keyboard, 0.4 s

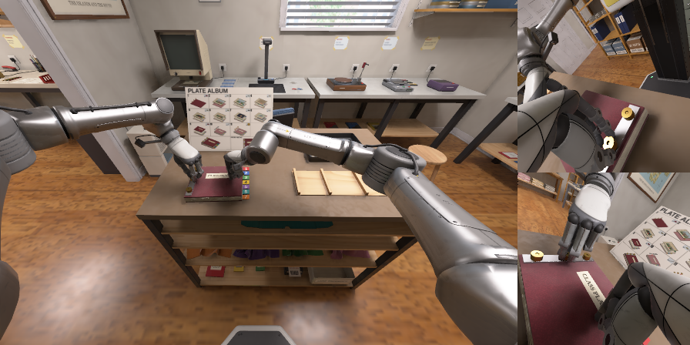R -108 473 496, -19 98 0, -63 -12 76, 0, tips 22 48 87, 19 50 134, 7 47 80, -11 44 72. L -258 463 491, 1 100 1, -89 0 46, 11, tips 16 -35 133, 27 -64 137, 6 -60 134, -11 -47 60. Base. Head 0 42. Camera 516, 0 67 74, 100 0 0

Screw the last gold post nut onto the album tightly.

R> d1 L> d1 e49 x11
